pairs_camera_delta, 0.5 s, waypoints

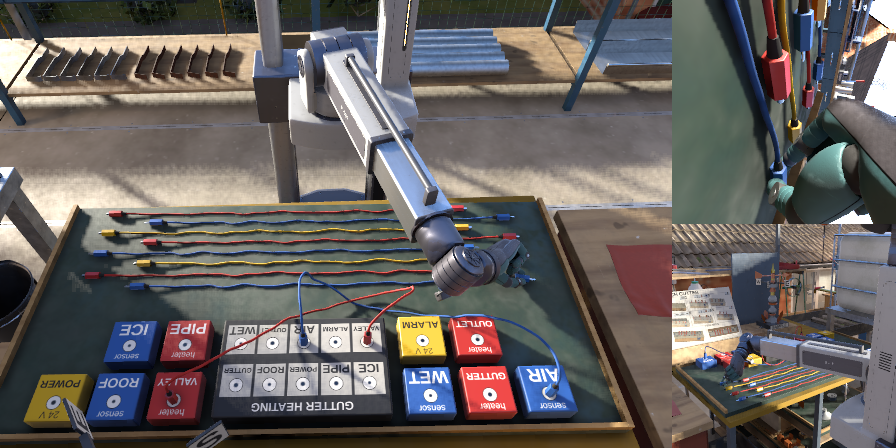R 380 111 975, 78 52 34, 19 -73 66, 0, tips 16 40 119, 16 63 122, 7 32 71, -8 28 65, -17 31 57. Base. Camera 849, 0 -64 -77

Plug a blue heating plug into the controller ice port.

position x=+0 y=-1 z=-3 rotation rx=-0.2 ry=-0.3 rz=+0.3 thumb thumb_x=+3 thumb_y=+24 thumb_z=-13 index index_x=+7 index_y=-35 index_z=-16 middle middle_x=+0 middle_y=+0 middle_z=+0 ring ring_x=+0 ring_y=+0 ring_z=-1 little little_x=+0 little_y=+0 little_z=+0 | base forward=+0 left=+0 turn_left=+0.0
